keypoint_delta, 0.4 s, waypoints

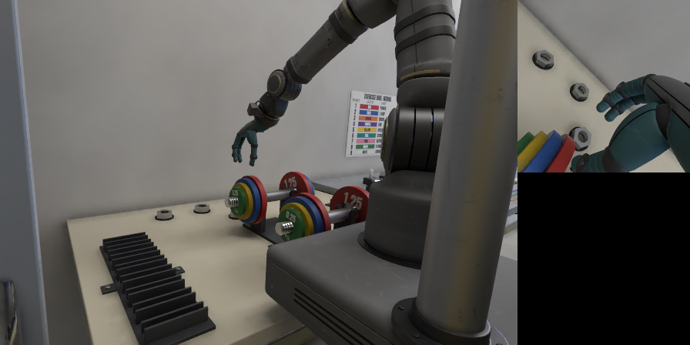R -32 109 782, -7 100 -5, -61 0 79, 51, tips 13 8 105, 20 72 105, 5 71 105. Base. Camera 301, 1 18 98, 100 -4 0

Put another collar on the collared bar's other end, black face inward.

R362567537505500498487498494t500499499i500500501m500500500
